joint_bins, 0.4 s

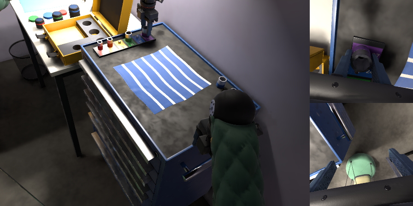R joints 84 45 -73 112 -90 103 -114, 719 -173 1099, 0 0 -100, 0 -100 0, 110. L joints 96 65 -100 86 -87 85 -147, 819 581 999, 0 0 -100, 22 -97 0, 38. Torso joints 681. Base. Camera 425 -411 1688, 30 59 -75, 93 -35 9

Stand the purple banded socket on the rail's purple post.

128 128 128 128 128 128 128 255 128 128 128 128 128 128 128 126 128 128 128 128
